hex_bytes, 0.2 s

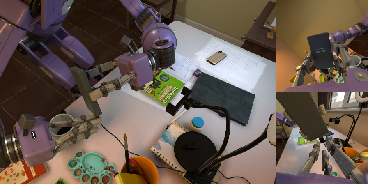R -100 461 250, 84 21 50, 47 16 -87, 13. L -95 380 301, -79 0 -61, -53 50 69, 65. Camera 1406, 5 78 62, 100 -6 0

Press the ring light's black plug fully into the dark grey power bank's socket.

8247E77F0800800800FFF800800800800800800912
